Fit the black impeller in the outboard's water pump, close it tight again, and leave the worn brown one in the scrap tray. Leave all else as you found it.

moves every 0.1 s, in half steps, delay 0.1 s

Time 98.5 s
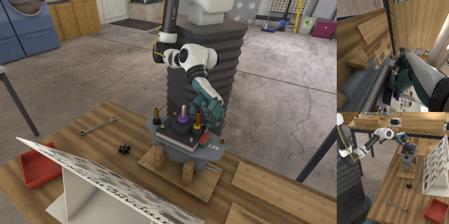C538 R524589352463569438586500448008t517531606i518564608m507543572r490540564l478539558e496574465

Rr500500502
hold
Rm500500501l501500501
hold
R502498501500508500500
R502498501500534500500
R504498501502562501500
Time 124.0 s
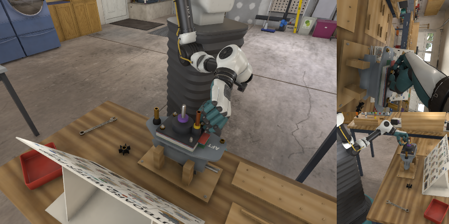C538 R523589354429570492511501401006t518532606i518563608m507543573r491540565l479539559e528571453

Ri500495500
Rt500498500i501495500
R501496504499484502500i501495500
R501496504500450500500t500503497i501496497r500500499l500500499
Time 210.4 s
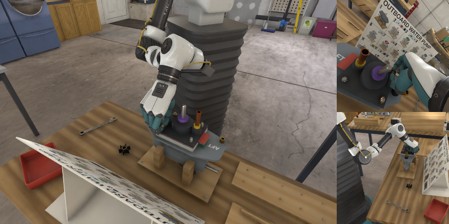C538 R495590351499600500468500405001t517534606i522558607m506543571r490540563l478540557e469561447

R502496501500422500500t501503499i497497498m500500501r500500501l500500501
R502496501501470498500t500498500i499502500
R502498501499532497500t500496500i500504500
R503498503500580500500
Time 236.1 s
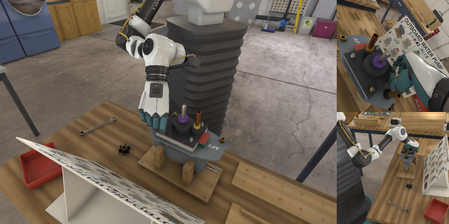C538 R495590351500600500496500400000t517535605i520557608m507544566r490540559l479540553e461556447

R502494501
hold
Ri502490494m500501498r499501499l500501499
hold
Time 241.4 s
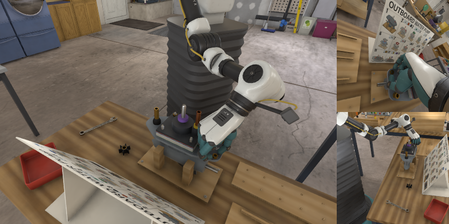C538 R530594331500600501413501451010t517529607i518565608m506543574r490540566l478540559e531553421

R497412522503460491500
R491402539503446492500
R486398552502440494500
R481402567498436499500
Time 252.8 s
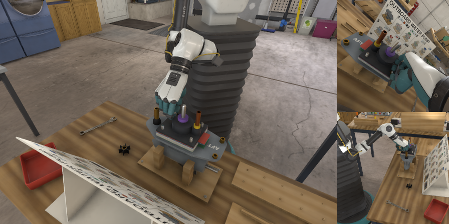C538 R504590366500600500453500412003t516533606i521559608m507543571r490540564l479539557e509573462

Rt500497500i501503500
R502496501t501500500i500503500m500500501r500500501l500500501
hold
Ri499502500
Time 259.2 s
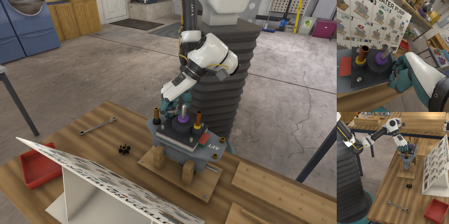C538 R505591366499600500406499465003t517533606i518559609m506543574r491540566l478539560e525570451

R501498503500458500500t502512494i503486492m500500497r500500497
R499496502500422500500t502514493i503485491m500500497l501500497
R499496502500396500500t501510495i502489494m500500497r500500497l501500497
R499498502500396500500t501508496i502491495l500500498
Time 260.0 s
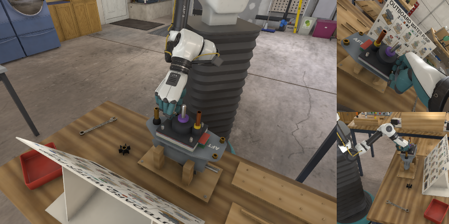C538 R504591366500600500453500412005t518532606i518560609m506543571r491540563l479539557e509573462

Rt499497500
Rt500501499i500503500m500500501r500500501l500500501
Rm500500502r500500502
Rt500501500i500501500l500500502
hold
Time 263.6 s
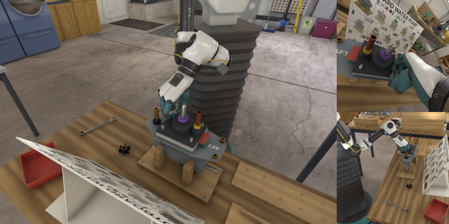C538 R504591366500600500434500425001t517534606i521557608m506543570r490540562l479539556e514573460

R501496503498470499500t500499500i501501500
R501498503500532500500t499497500i501503500
R504498501500578500500t499496500i501503499
R506498502500604500500
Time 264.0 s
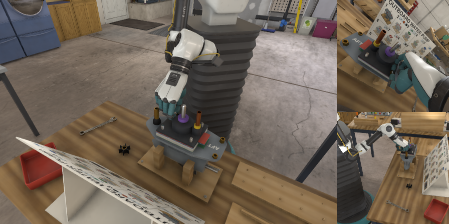C538 R504591367500600500442500419005t517532606i522559608m506543571r490540563l479539557e515573459

R506496502499604502500t501504500i498499500m500500503r500500503l500500502
R504496501499574502500i497496501
R502496501499538502500r500500502
R501498503500510500500t501501499i499498499
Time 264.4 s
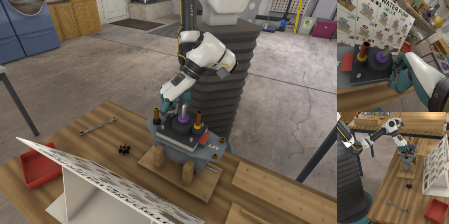C538 R505591367500600499407499463003t517533607i519559608m506543574r490540566l479539559e524570451

R501498504502494501500t501507496i501493495m500500498r500500498l500500498
R501498503502458501500t501513493i502489492m500500497r500500497
R500498500500422500500t501515493i502487492m500500497r500500497l501500497
R499498502498396499500t502516492i503486492m500500497r500500497
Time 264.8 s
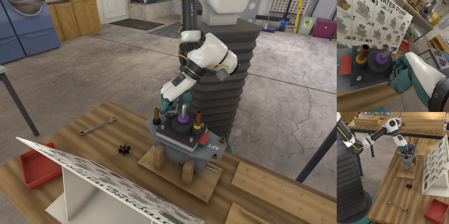C538 R505591366500600500412500452002t517534606i519558607m506543572r490540564l478539557e521572455

R500496500498394499500t502512495i500489494
R500496500500426500500t502503499i498496498m500500501r500500501l500500501
R499498502500472500500t500498500i500501500
R501498503500532500500t500496500i500504500l499500501
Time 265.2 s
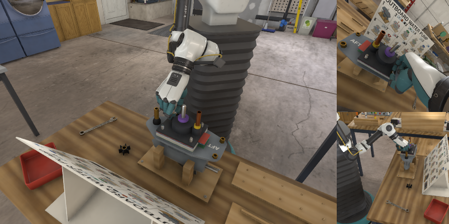C538 R504591366500600500452500412002t517534606i519558608m506543571r490540563l479539556e509573462

R503498503500576500500t500496500
R506496500500602500500
R506496500499604502500t501505500i500495500m500500503r500500503l501500503
R504496501499574502500t501505500i500495500
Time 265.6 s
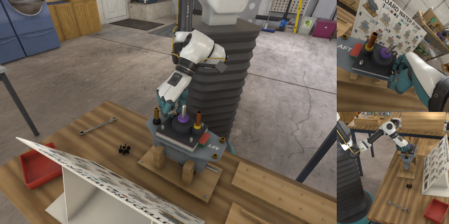C538 R504591367500600500423500436008t517530606i519562608m506543571r490540564l478539557e519573457

R501496503499538502500i500495500
Rt500501499i500497498
R501498503500492500500t501507496i502492495m500500497r500500497l500500498
R501498503500458500500t502514492i503487491
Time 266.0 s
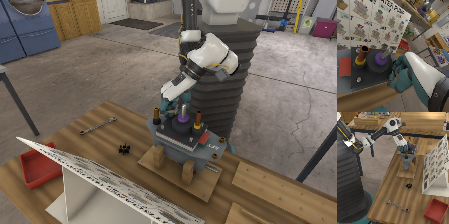C538 R504591367500600500406499465003t517532607i518558608m506543574r490540566l479539560e524570451

R500498500500422500500t502514492i503487491m500500497r500500497l501500497
R500496500500398500500t501510495i502490494m500500497r500500497l501501497
R500494500500396500500t500507497i502493496r500500498l501500498
R499494502498428499500t499502499i500498499m500500501r500500501l500500501
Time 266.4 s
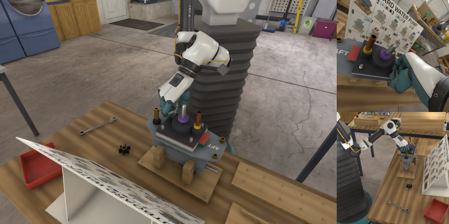C538 R504591366500600500434500425001t519534605i519557607m507543570r490540562l479540556e514573460

R499494502498464499500t499499500i499501500
Rt499496500i499503500
R502496501t499496501i500503500l500500501
hold
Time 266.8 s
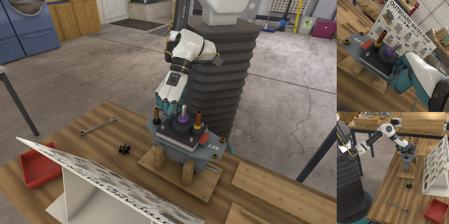C538 R504591366500600500454500411005t519531606i518560608m507543571r490540564l479540557e509573462

Rt500501500i500502500
Rt499501500i499502500m500500502r500500501l500500501
Rr500500502
Ri500501500m500500502
Rt500499500l500500501
hold
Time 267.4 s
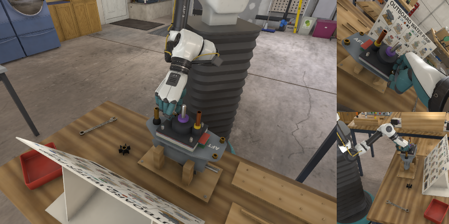C538 R504591366500600499454500411008t518531606i518564608m507543573r491540565l479539559e509573462

R502498501500522500500
R502498501500560500500
R504498501500592500500
R506496502501606503500
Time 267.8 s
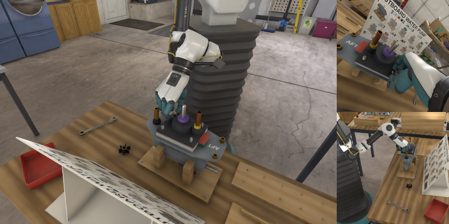C538 R504591366501600499429500430008t518530606i518564608m507543574r490540566l479539559e517573458

R505496504501590503500t500505500i501495500m500500501
R503496503501554503500
R501498503500522500500i500495500
R499496502500504500500t500499500
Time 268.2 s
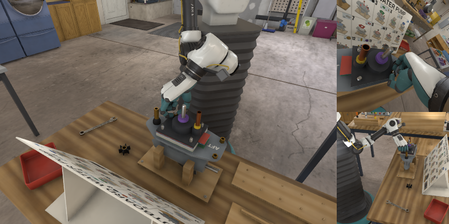C538 R505591367500600500406500465003t518534607i519559608m507543574r490540566l479539559e525570451

R499496502500478500500t500503497i500495497m500500499r500500499l500500499
R499498502500440500500t501509495i502490494m500500497r500500497l500500497
R500498500500406500500t502514492i503487491l501500497
R500496500500390500500i503488492m500500497r500500497
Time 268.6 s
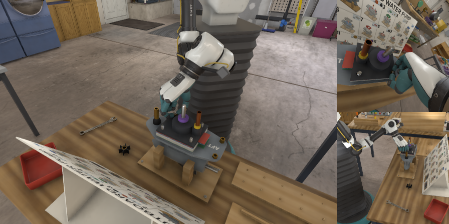C538 R504591366500600500422500438002t518534606i518558607m507543572r491540563l479540557e520572456

R500496500500408500500t500507497i501493497m500500499r500500499
R500496500498446499500t499500500i500499500m500500502r500500502l499500501
R502496501498502499500t499497500i500502500m500500502r500500502
R503498503500556500500t499495501i500504500
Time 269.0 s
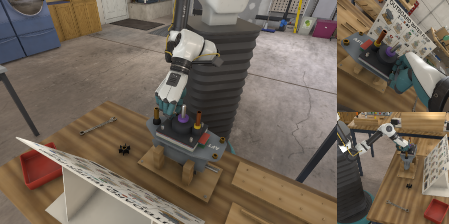C538 R504591366500600500451500413003t519533606i518558608m507543572r491540564l478539557e510573462

R506498502500594500500l500500501
R506498502499608502500t499499500i499503500
R504496501499590502500t499505500i500495500m499500502r499500502l501500502
R504496501499556502500t500505500i500495500
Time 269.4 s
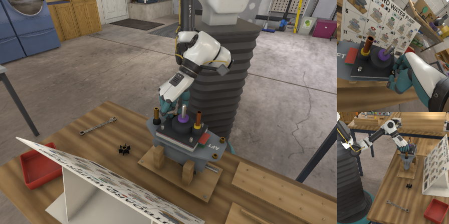C538 R505591367500600500413500451008t517529607i518562608m507543573r491540564l478539558e521572456

R501496503t500505500i500495500
Rt501502498i501497498m500501500
R501498504502476501500t501507495i502492495m500500498r500501498l500500498
R499498502502440501500t502513493i503487492m500500497r500500497
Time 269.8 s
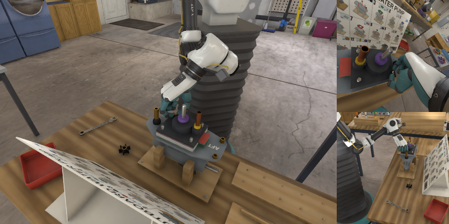C538 R505591367499600500408499462003t518533606i519558608m506543573r490540565l479539559e524571452

R500496500500406500500t501514493i502486492m500500497l501500497
R497494501498392499500t501515493i502486492m500500497r500500497
R497494503498408499500t500506497i499494496m500500499r500500499l500500499
R496494505498446499500t500498500i500502500m500500502r500500501l499500501
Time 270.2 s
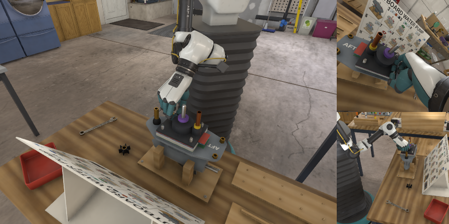C538 R505591366500600500446500416000t519536605i519555607m506543570r490540562l479540556e512573461

R495494507500502500500t499495501i501504500m500500502
R498494506500556500500t499494501i500505500
R501496503500592500500t499496501
R506496502499608502500t499499500
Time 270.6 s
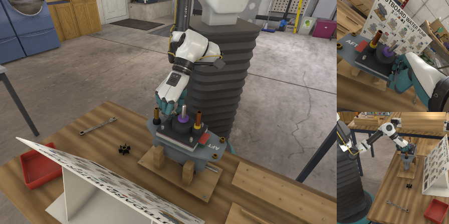C538 R504591367500600500429500430007t519530606i520560607m506543572r490540563l478540557e517573458

R506496500499590502500t498505500i498496501m500500503r500500503l501499502
R506496502499556502500t499505500i498496501
Rt499504500i499496500
Rt500501499i500497498m500501500
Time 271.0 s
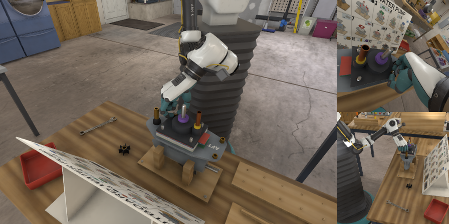C538 R505591367499600500406499465003t517533607i518558608m506543574r490540566l478539559e525570451

R499496502500478500500t501507496i502492495m500500498r500501498l501501498
R500498500500440500500t502512493i503487492m500500497r500500497
R500496500500406500500t502514493i503486491m500500497r500500497l501500497
R500496500500392500500m500500497r500500497l501500497
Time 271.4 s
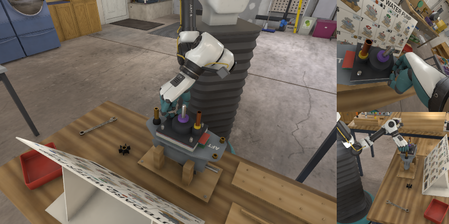C538 R504591366500600500422500438001t518534605i519557607m506543571r490540564l479539557e520572457

R500494500500410500500t501507497i502493496m500500499r500500499l500500499
R500494500498446499500t500499500i500499500m500500502r500500502l500500501
R502496501498502499500t500497501i500502500m500500502r500500502
R503496503500556500500t499495501i499504500
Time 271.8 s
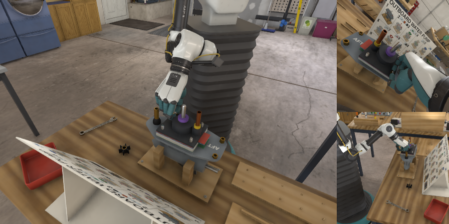C538 R504591366500600500451500413003t518533606i519558608m506543572r490540564l479539557e510573462

R505498504500594500500l500500501
R506496502499606502500t499499499
R504496501499590502500t500505500i500495500m500500502r500500502l500500502
R502496501499554502500
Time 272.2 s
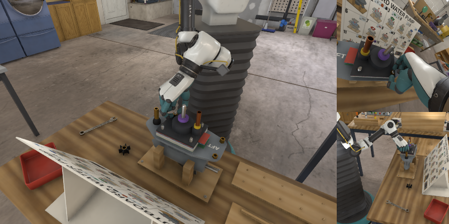C538 R505591367500600500410500456006t517531606i518560608m506543572r490540565l479539558e523571453

R501498503500522500500i500500499
Rt501501499i501497498
R501496503500478500500t501507495i502491495m500500498r500501498l500500498
R500496500500440500500t501510494i502488494m500500497r500500497l501500497
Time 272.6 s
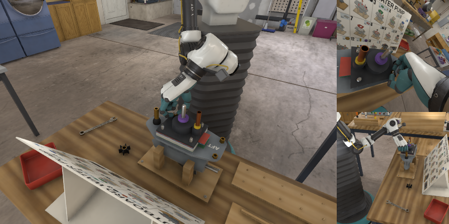C538 R505591367500600500408500462002t518533606i519558608m506543573r490540565l478539559e524571452

R500498500500406500500m500500497r500500497
R500496500500392500500t501511495i502489494m500500497r500500497l501501497
R499494502499410502500t500505498i501495498m500500499r500500499l500500499
R501494503497448501500t500499500i500501500m500500502r500500502l500500501
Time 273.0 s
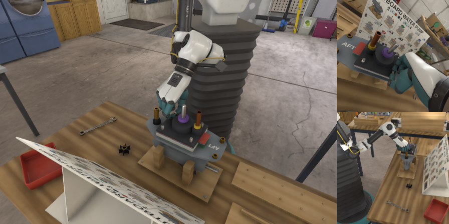C538 R504591366500600500446500416001t518534606i518557608m506543570r490540562l479540555e512573461

R502496501498482499500t500497501i500502500m500500502r500500502
Rt500495501i500504500
Rl500500501
Rt500499499i500503499
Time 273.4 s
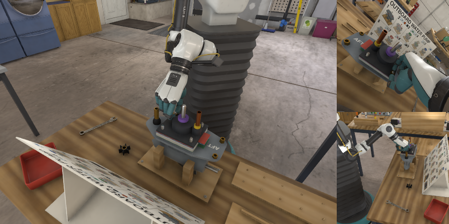C538 R504591366500600499453499412008t518529607i518561608m506543572r490540564l479539557e509573462

Rm500500501r500500501l500500501
Rt499501500i499502500m500500502r500500502l500500502
hold
Rm500500502
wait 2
R501496503500540500500
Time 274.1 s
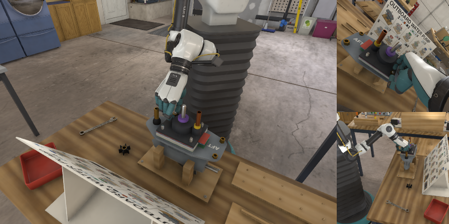C538 R504591366500600499453499412008t517530606i518564608m506543574r490540566l478539559e509573462

R503496503500578500500
R506496502500606500500
R508496503501604503500t500505500i500495500
R504496501501574503500
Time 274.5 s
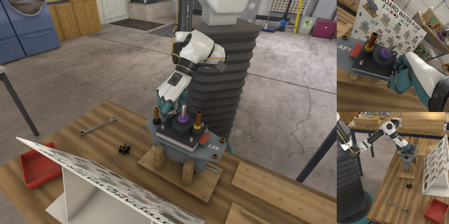C538 R504591367500600499418500443008t517530606i518564608m506543574r490540566l478539559e522572454

R502496501499538502500i500495500
R499498502500510500500t500498500i500499500
R499498504500494500500t501504497i501495497m500500499r500500499l500500499
R499498502500458500500t502511494i502490494m500500497r500500497l501500497
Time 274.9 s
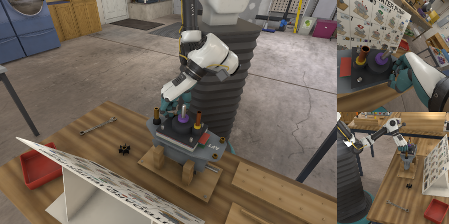C538 R505591366499600499406499465004t517532607i518560608m506543574r490540566l478539559e525570451

R500496500500422500500t502515492i503487492
R500496500500396500500m500500497r500500497l501501497
R498494499500396500500t501511495i501491495l500500499
R497494501498426499500t500503499i499497499m500500501r500500501
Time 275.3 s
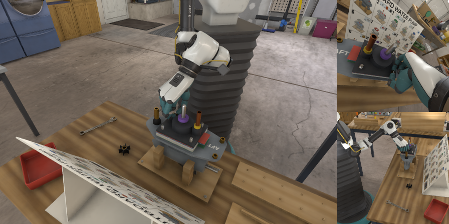C538 R505591366500600500434500425000t518535605i521557607m506543571r490540562l479540556e514573460

R497494501498470499500t500498500i499502500l500500502
R501496503500530500500t499496501i499504500
R504496501500576500500l500500501
R508496501500604500500
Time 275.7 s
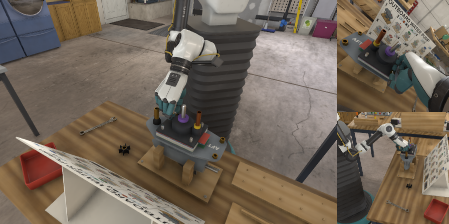C538 R504591367500600500441500419005t518532606i519560607m506543572r490540563l479540557e515573459

R506496500499604502500t500504500i500496501m500500502r500500503l500499502
R504496501499574502500t500505500
R501496503499536502500t500505500i500495500
Rt500502499i500497498
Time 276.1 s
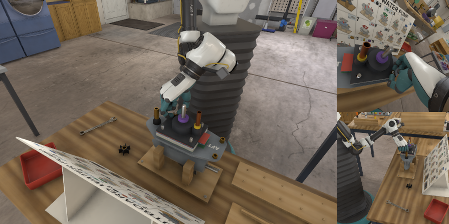C538 R505591366500600500407499464003t517533607i518559609m507543574r491540566l479539559e524570451

R501498503500492500500t501508495i502492494m500501498r500500497l500501498
R501498503500458500500t502513492i503488492m500500497l501500497
R500496500500422500500t502514492i503487492m500500497r500500497l501501497
R500496500500398500500t502515492i501486492m500500497r500500497l501501498
